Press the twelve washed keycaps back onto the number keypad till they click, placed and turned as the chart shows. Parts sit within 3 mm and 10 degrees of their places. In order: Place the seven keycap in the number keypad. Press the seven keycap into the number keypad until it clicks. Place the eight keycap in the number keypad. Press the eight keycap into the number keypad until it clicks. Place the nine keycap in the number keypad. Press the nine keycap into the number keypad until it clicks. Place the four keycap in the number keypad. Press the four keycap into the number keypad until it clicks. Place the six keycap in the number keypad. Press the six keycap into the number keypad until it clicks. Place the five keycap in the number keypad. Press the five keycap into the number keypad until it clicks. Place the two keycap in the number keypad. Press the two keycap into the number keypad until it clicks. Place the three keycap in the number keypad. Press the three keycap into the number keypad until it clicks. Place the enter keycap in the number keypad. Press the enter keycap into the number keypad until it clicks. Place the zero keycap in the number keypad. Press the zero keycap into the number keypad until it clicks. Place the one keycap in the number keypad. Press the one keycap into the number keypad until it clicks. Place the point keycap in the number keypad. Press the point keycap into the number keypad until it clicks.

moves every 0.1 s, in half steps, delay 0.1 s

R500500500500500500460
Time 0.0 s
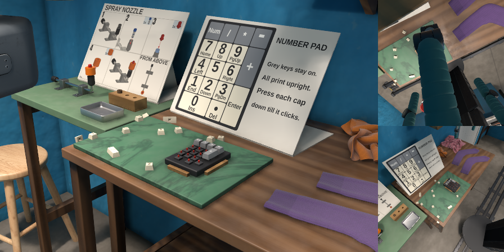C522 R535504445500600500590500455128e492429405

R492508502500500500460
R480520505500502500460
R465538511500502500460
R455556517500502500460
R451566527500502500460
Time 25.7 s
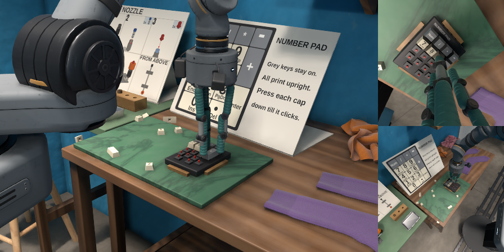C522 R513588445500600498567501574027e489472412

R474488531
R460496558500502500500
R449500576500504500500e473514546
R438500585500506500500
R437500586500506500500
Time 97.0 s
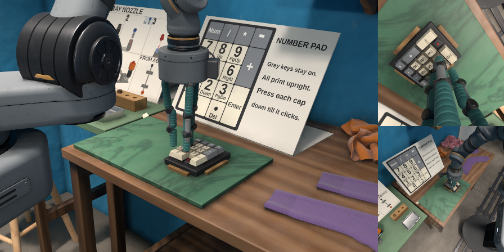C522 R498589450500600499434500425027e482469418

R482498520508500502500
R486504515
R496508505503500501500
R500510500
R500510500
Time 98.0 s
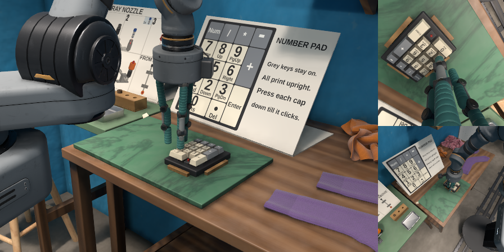C522 R495589454499600504434502425027e481469419

R492484518495492499500
R485488539497484499500
R475496568500472500500
R467500591500460500500
R461500604500456500500
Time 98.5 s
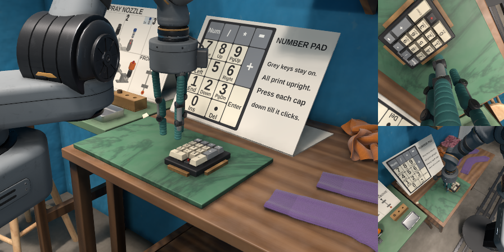C522 R491586465500600500447500415032e476471428

R460500609502454499500
R460500609502452499500
R460500609502452499500
R460502609502454499500
R460502609503454501500
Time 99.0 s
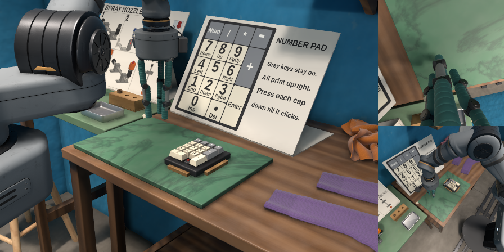C522 R481586492500600500485499401032e470480445

R461500604503456501500
R467502594502460499500
R474512571502470499500
R483522547503482501500
R495516524504490500500
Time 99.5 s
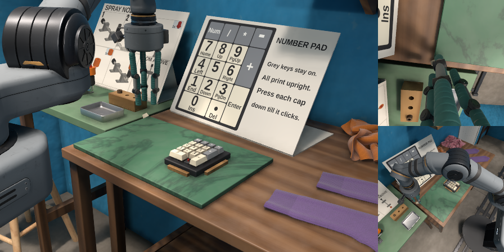C522 R471588517499600499523499403032e461495463

hold
R501500502502500499500
hold
hold
R500510504500502500500
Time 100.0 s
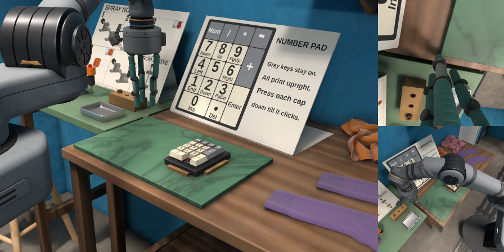C522 R471590520500600500528500404032e461498465

R501518506
R500526507502502499500
R499526505
R500518500
R500510500
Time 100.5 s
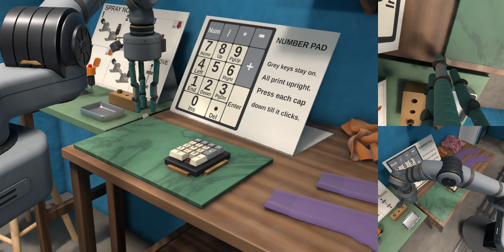C522 R471595522500600500526500404032e460501467

R500506500
R500506500500500500484
R500504500
R500504500
R500502500
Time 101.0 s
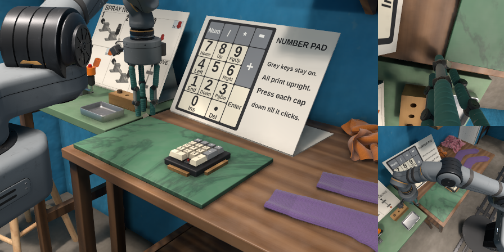C522 R471597522500600501526501404027e461502467

hold
hold
hold
R500490500
R502476499
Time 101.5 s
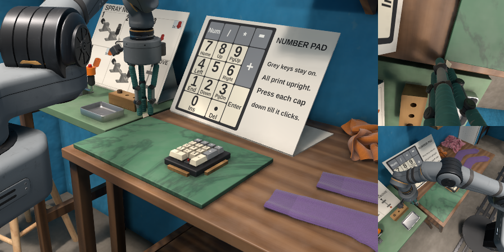C522 R470597522500600501526501404019e461502467

R505464488500502500500
R509462472
R516476456
R518494448
R517504453
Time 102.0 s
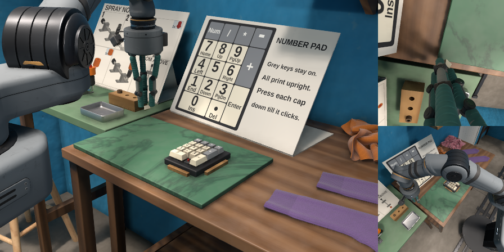C522 R472589516500600501525501403018e462494462

R510510466
R505516481e510504489
R501516495
R502512499
hold
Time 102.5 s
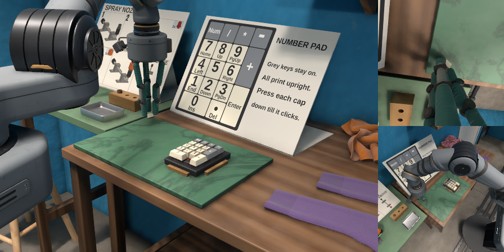C522 R475592508500600501526501403018e465491457

hold
hold
hold
R498502501
R498506501500498500500
R500506500
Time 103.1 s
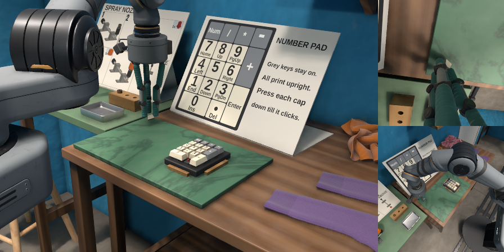C522 R475593508500600500526500403018e465491457

R500504500500500500513
hold
hold
hold
hold
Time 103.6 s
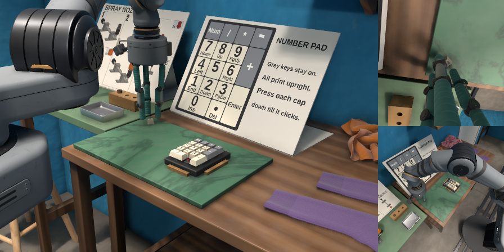C522 R475594508500600500526500403031e465492457

hold
R500488500
R502476499498500501496
R501474495
R500480493
R501488495
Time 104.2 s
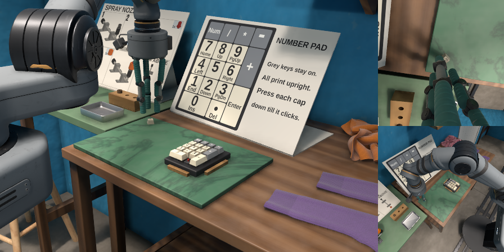C522 R475589507500600500526500403027e465489456

hold
hold
hold
R500514500502504499500
R500526500502508499500
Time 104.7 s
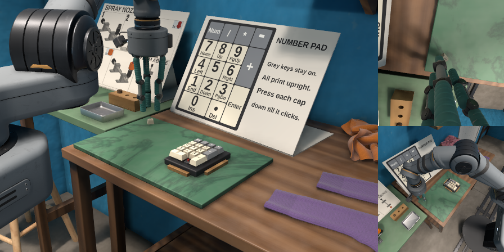C522 R475588507500600500526500403027e465489456

R501530497
R500524500
R500518500
R500510500500500500487
R500506500
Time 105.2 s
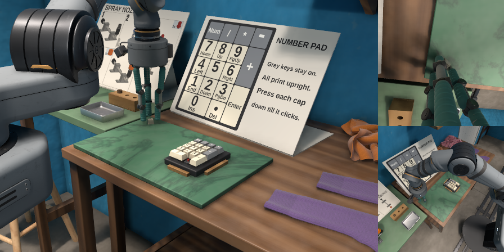C522 R475595507500600500523500403027e466492457

hold
hold
R500502500
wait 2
R500488500500500500506
R501474497500502500500
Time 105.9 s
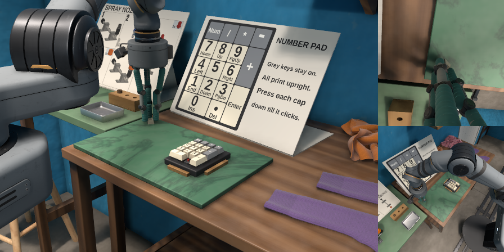C522 R475595507500600500523500403018e466492457

R508460482500508500500
R516456460500516500500
R528466433500526500500
R537480409498536501500
R542492397498542501500
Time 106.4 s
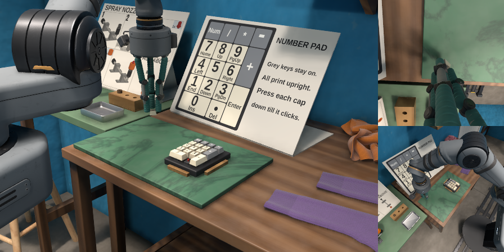C522 R479586499501600501511501401018e468483449

R544498393498544501500
R544500389498546501500
R544500389498544501500
R545500390498544501500
R544500393497544502500
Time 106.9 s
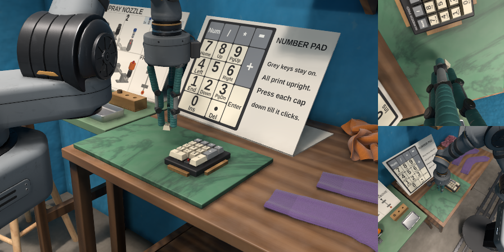C522 R491585469501600502469502405018e476471428

R542500397497542502500
R538500406498538501500
R529504430499528498500e518494452
R519508454497518499500
R510506478
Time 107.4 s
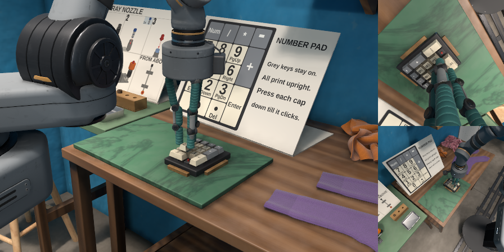C522 R501586444500600501437501422018e482467411

R501504495500504500500
hold
hold
hold
R501502502
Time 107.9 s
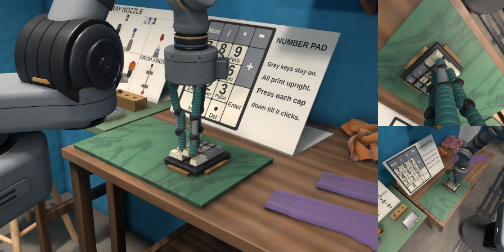C522 R502587441500600501434501425018e483467409

R501506502498500501500
R500510500
R500510500
R500508500
R500506500500500500510
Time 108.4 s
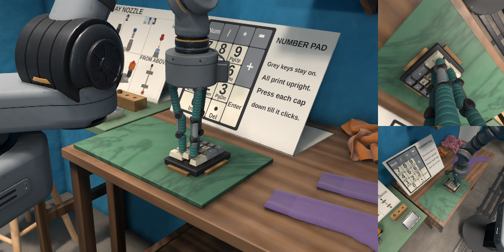C522 R502589441500600500434500425018e484468411

R500502500500500500509
hold
hold
hold
hold
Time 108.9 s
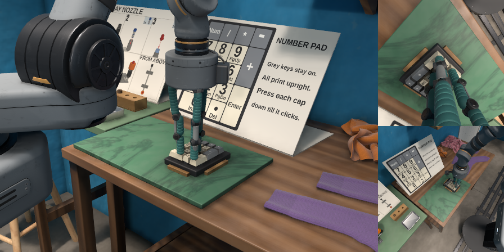C522 R502589441500600500434500425027e484468411

R499498503
R496496505
R487496514505500501500
R482498520510500501500
R485502514508500502500
R494504506503498501500
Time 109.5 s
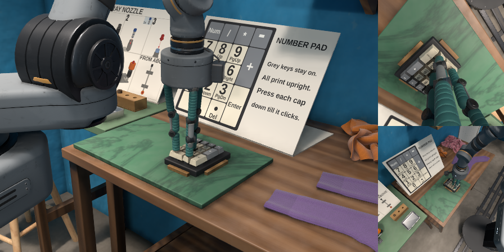C522 R499589444499600504434503425027e483467411

R498504501500488500500
R497504499501480502500
R498504501501486502500
hold
R501504502500498500500
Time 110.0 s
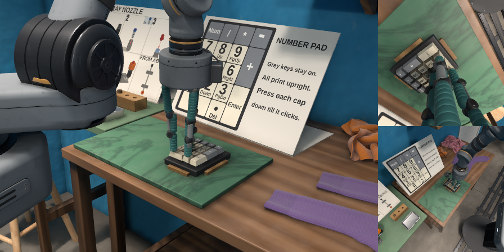C522 R499589444498600504442502419027e483468411

hold
hold
hold
R500506500
R500508500
R501512502
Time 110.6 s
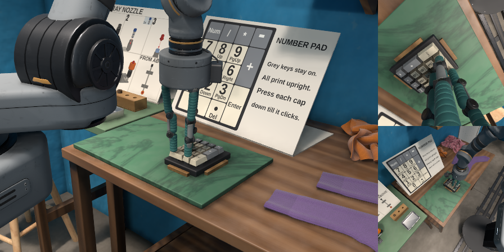C522 R499589444499600504442502419027e483468411

hold
hold
R501494502
R501476502500500500540
R506448503497500499540
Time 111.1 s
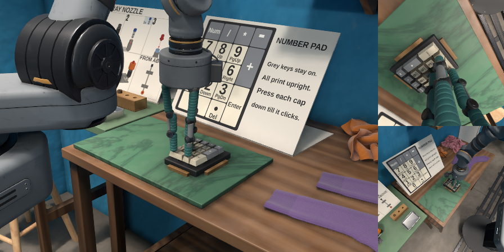C522 R499588444499600504442502419027e483467411

R513430506494500497540
R520424511495500499540
R525426515497500499540
R524440514499500498540
R519458512500500500540
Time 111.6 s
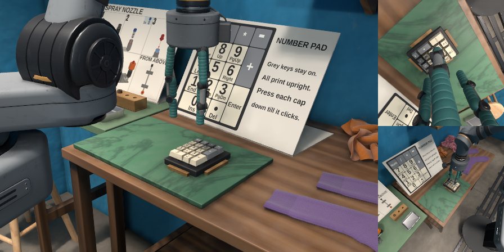C522 R504569447500600501442501418065e478463405

R511480507
hold
R501500502
hold
R500500500
